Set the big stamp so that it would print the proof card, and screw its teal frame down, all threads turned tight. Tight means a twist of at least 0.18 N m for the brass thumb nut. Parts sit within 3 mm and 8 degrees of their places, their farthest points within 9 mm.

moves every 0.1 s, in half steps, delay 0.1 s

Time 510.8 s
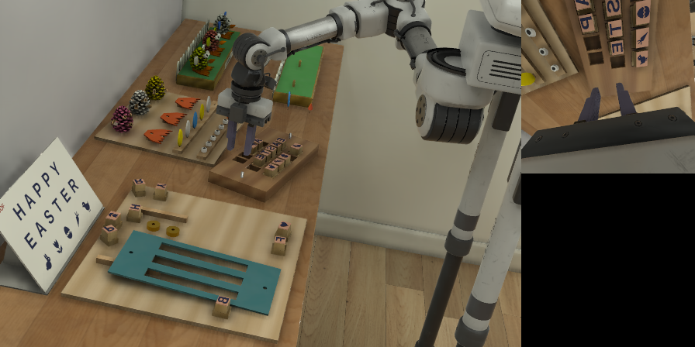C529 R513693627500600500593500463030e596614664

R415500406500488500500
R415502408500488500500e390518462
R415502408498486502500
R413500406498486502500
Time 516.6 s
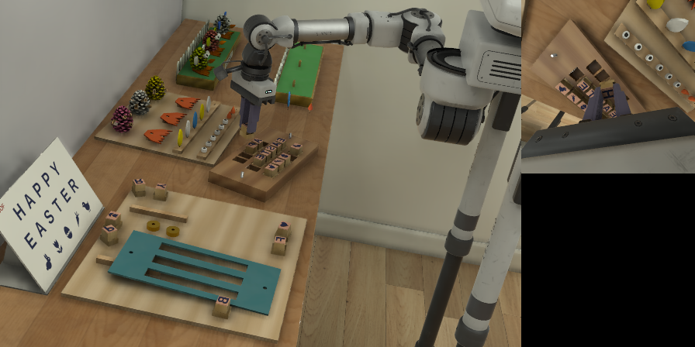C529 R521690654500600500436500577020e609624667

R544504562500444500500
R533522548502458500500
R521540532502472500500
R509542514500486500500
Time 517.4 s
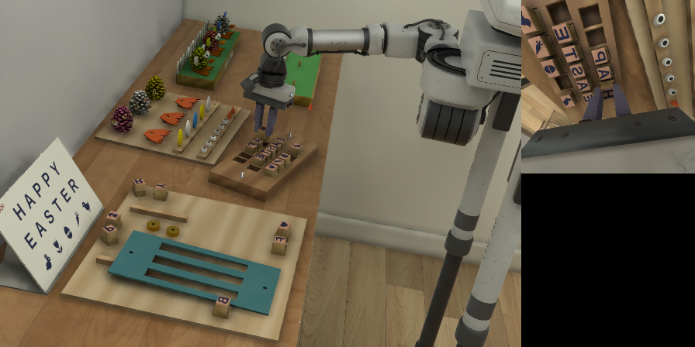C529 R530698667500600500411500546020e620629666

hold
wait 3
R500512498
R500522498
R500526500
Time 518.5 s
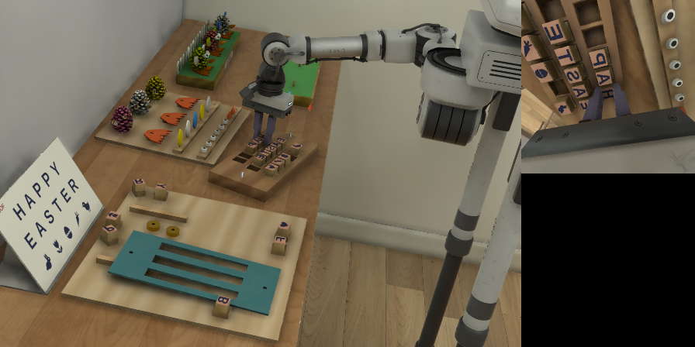C529 R530704667500600500411500546020e619632667

R500504500500500500510
hold
hold
hold
R500490500
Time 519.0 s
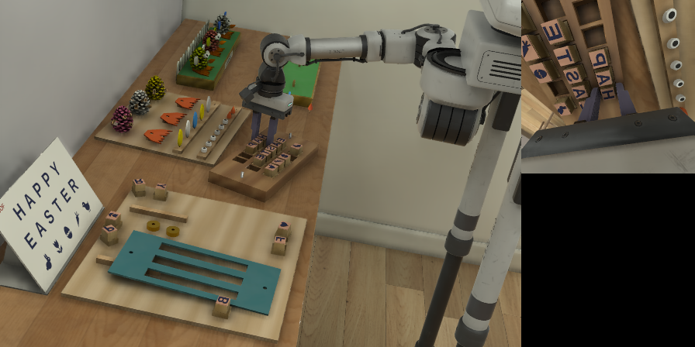C529 R530704667500600500411500546030e619632667

R500478500
R497462495
R488446482
R473450459500504500500
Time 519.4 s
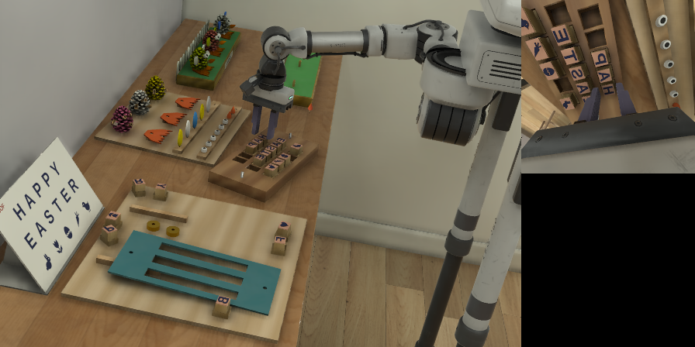C529 R529698666500600500411500546030e619630666

R454474428500506500500
R440492409500508500500e427502503
R433500398500508500500
R433502396500508500500
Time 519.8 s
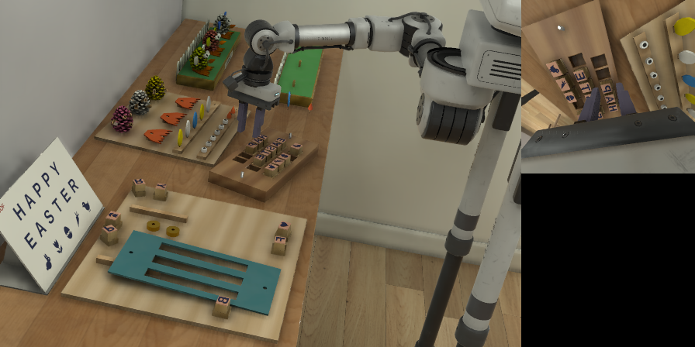C529 R519693650500600500413500550030e610626667

R433500396500508500500
R433500396500508500500
R433500396500508500500
R433502396498510500500
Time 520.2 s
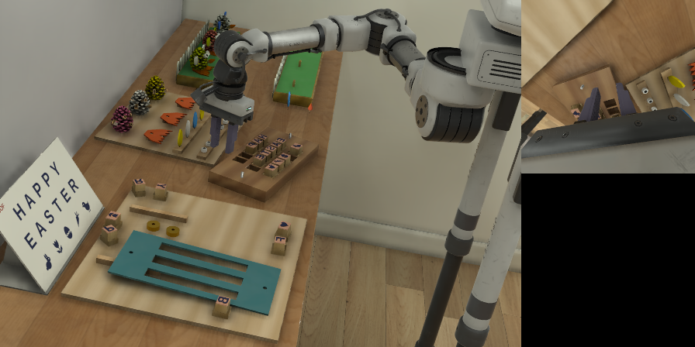C529 R504693627500600500417500555030e589626665

R433502398498510500500
R433500398500508500500
R433500396500508502500
R433500396500508502500
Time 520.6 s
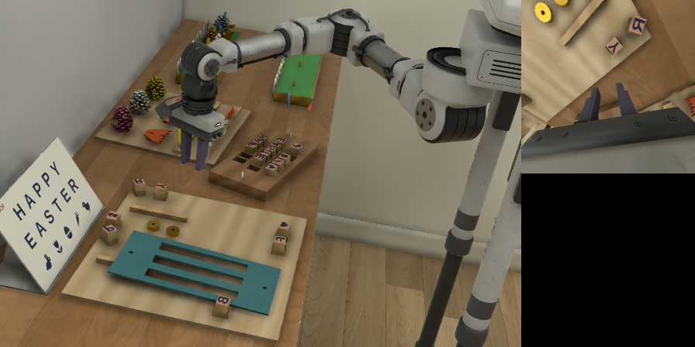C529 R489693605501600500421500561030e566626657

R433500396500508500500
R431500396498508500500e410512425
R431502396498508502500e418516421
R433500398500508502500
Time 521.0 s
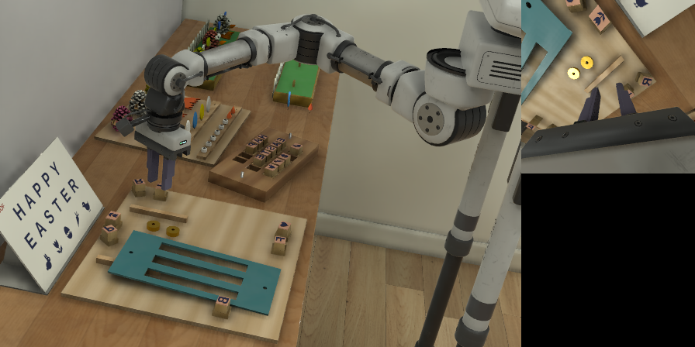C529 R474693582501600500425501566030e545627642

R433500398500508502500
R439504405500508500500
R448504419500506500500
R461510443500504502500
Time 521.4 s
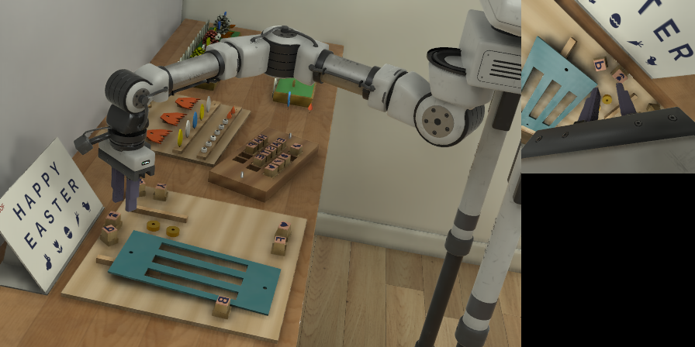C529 R461693560501600500429500570030e530629622

R480520472
R492520491
R498510500
hold
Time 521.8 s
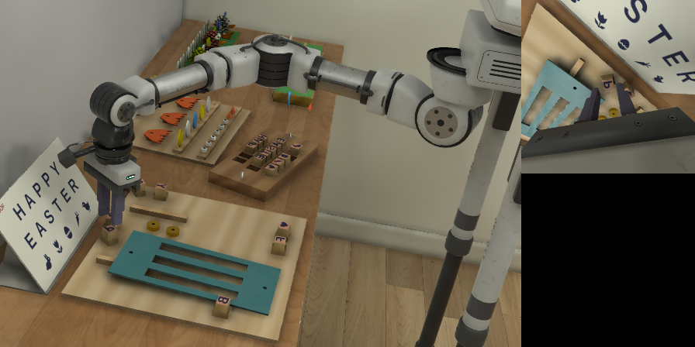C529 R456697554500600500430500571030e525631613

hold
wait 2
R500508500500502500500
R500516500500504500500
R500528500
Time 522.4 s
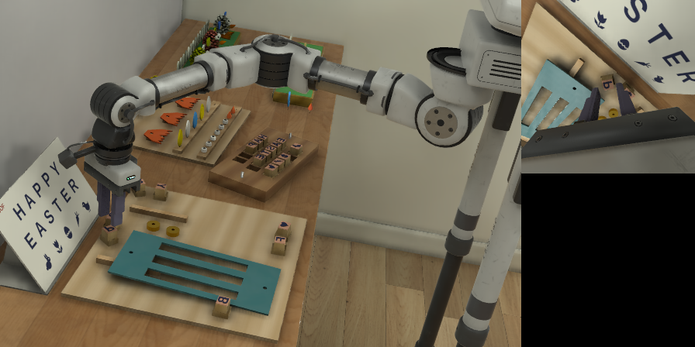C529 R457697554500600500430499572030e525632613

R500534500500502500500
R500530500
R500520500
R500510500
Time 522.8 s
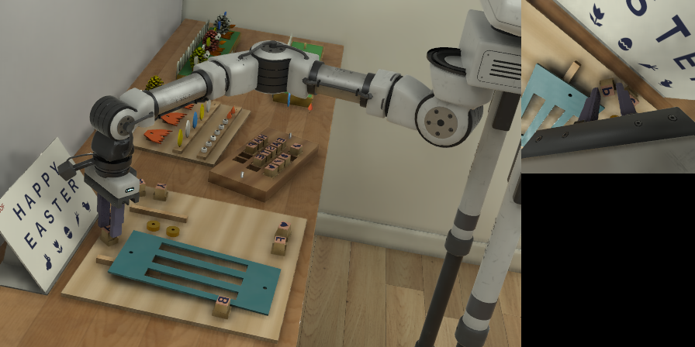C529 R456704554500600500431500573030e525635613

R500504500
hold
R500500500500500500480
hold
hold
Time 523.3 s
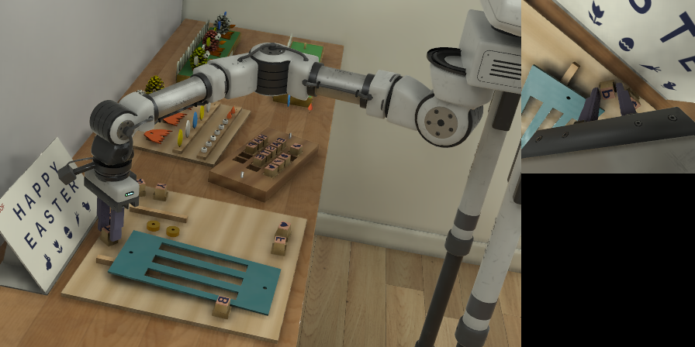C529 R456705554500600500431500573030e525635613

hold
hold
hold
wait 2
R500486500
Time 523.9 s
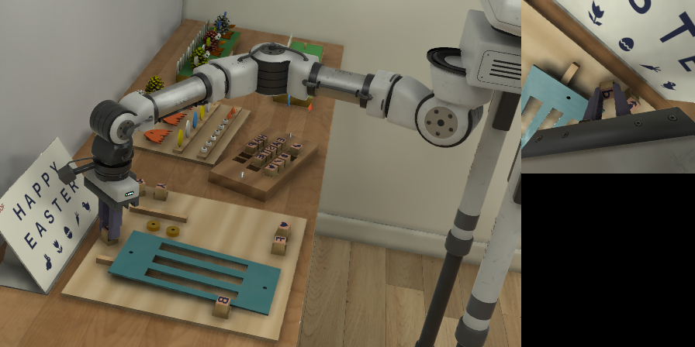C529 R456705554500600500431500573020e525635613

R502470502500502500500
R508448509500508500500
R514432519500518500500
R527444541500534500500
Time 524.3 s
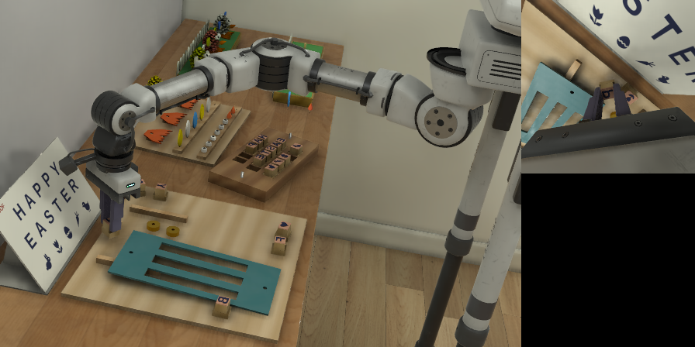C529 R457699555499600500433499575020e526632614

R540468561500550500500
R548486572500560498500
R551494575500564498500
R551500575500564500500
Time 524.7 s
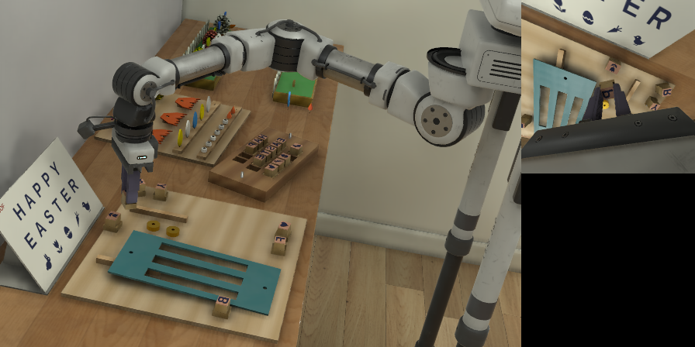C529 R465691567499600500463499593020e533626627

R551500575500564500500
R551500575500564498500
R551498575500564498500
R551498575500564500500e567496557
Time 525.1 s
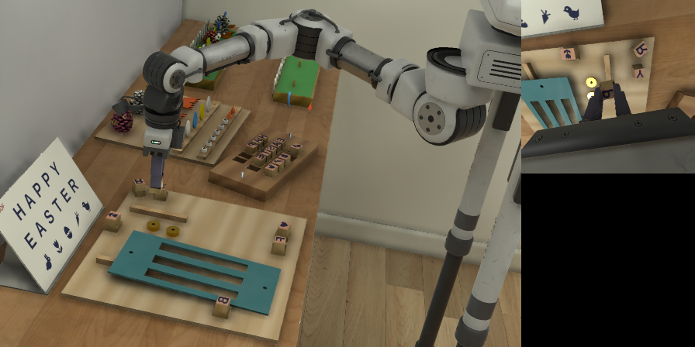C529 R476690583500600500511500599020e545624642

R551498575500564500500
R551500575500564498500
R551500575500564498500
R551500575500564500500
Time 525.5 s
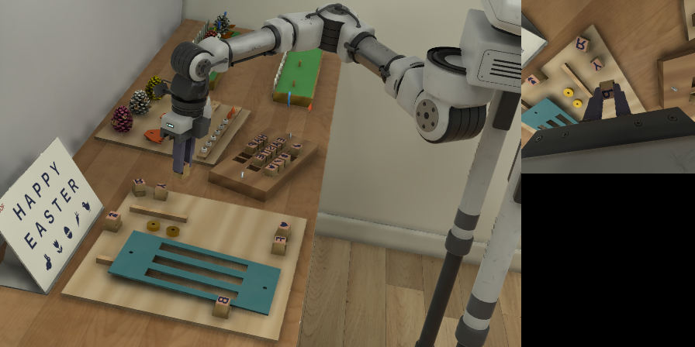C529 R488690600500600500556500583020e561623653

R551498575500564500500
R551498575500564498500
R551500577500564498500
R551500577500564500500
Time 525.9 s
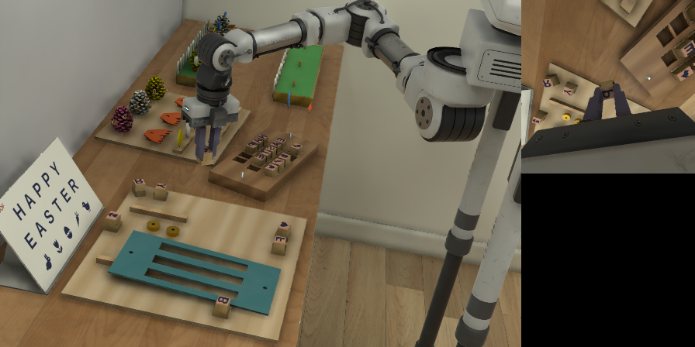C529 R499690616500600500589500547020e577620661

R551498575500564500500
R550498573500564500500
R550498573500564498500
R548500572500560498500
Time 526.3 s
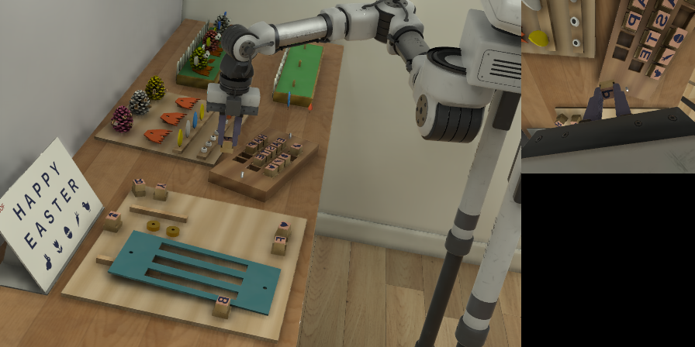C529 R510690633499600499600501499020e594618665

R545504566502556500500
R533522550502542500500e542512503
R521540532500526500500
R510542516500514500500
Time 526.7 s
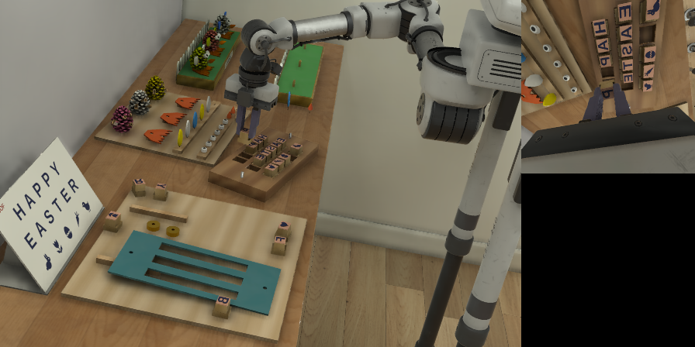C529 R519692647500600500591500460020e606618666

R503532505
R500516500
hold
hold
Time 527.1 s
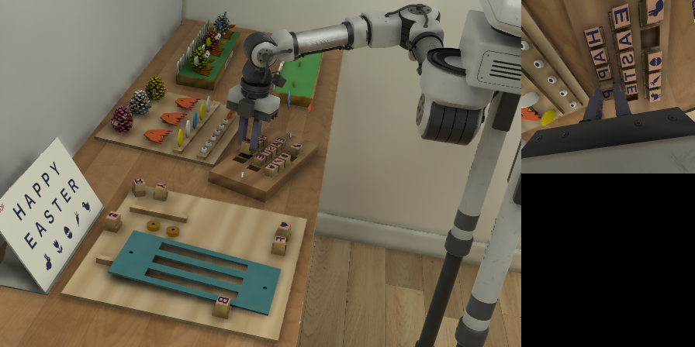C529 R521698649500600500589500454020e607621666

hold
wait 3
R500512500
R500524498500498500500
R500528498
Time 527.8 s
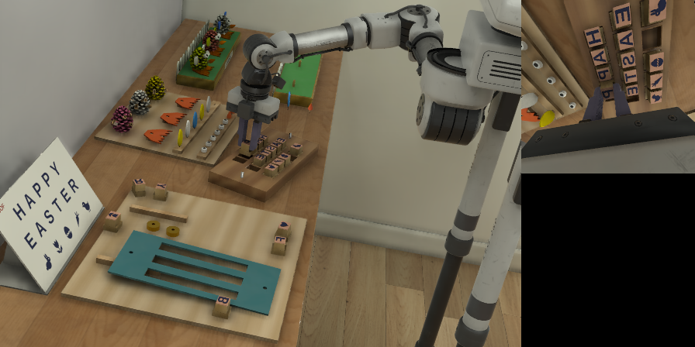C529 R521700649500600500589500454020e607622667

R500524500
R500516500
hold
hold
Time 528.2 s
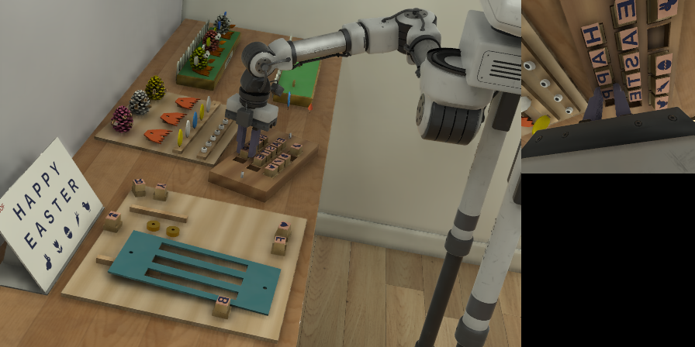C529 R520704649500600500589500455020e607624667

R500502500500500500510
hold
hold
hold
R500500500
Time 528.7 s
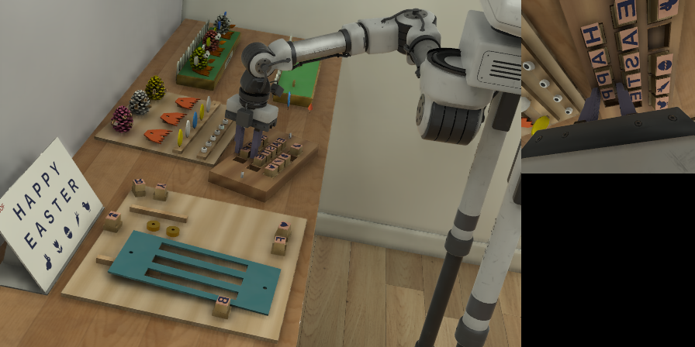C529 R520704649500600500589500455030e607624667

hold
R500492500
R500480500
R495462495
R486446484500498500500
R467450462500492498500
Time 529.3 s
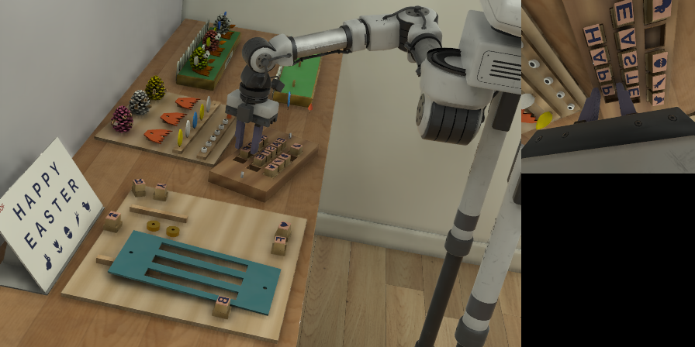C529 R520700648500600500589500455030e607622667

R444474436500488498500
R426494420500484500500
R420500411500482500500
R419500407500482500500
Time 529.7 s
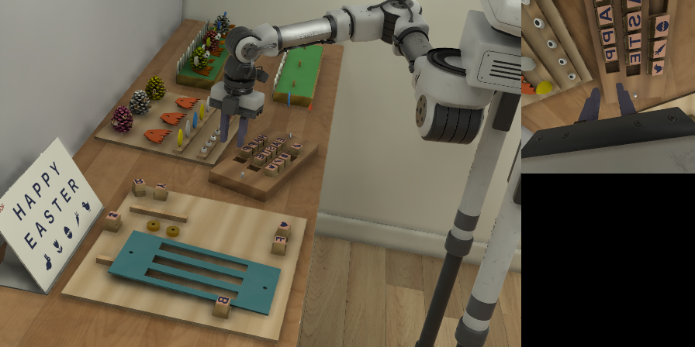C529 R509693636500600500593500462030e593619665

R419502407500482500500
R417502407498482502500
R417502407498482502500e400516454
R425502416500484500500e410516452
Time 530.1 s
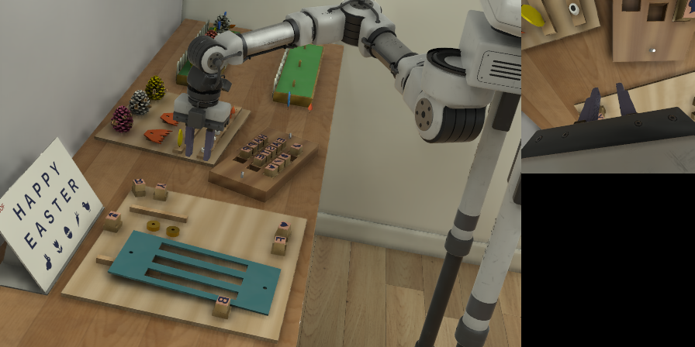C529 R491693616500600500597500476030e570620658

R438504427500486500500e423516453
R454510448500490502500
R476520472
R492522491
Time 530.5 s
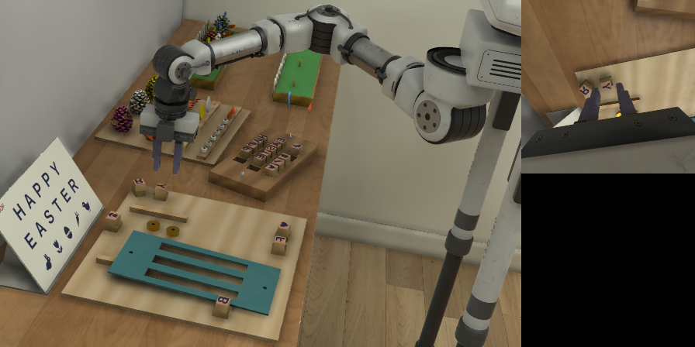C529 R477694600500600500599500486030e553623648

hold
hold
hold
hold
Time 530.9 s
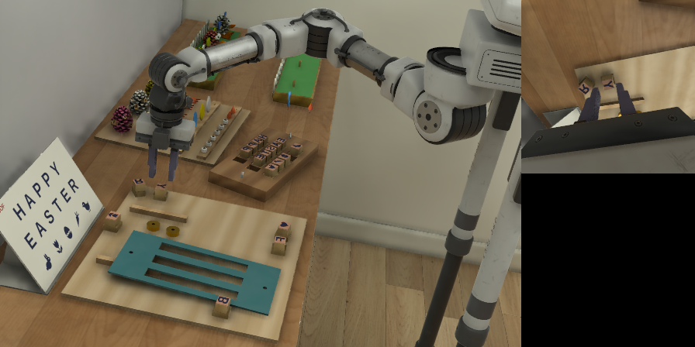C529 R476697599500600500599500486030e552625647

hold
R500508500500498500500
R500516500
R500528500
R500534500
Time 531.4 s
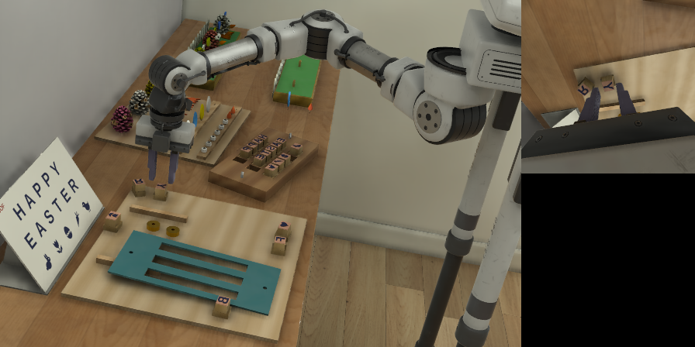C529 R476699599500600500599500487030e551626647

R500530500
R500520500
R500510500
R500504500
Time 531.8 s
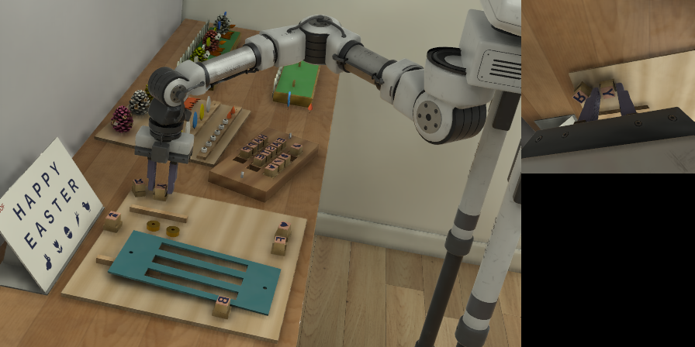C529 R476705599500600500599500487030e551629647

hold
R500500500500500500480
hold
hold
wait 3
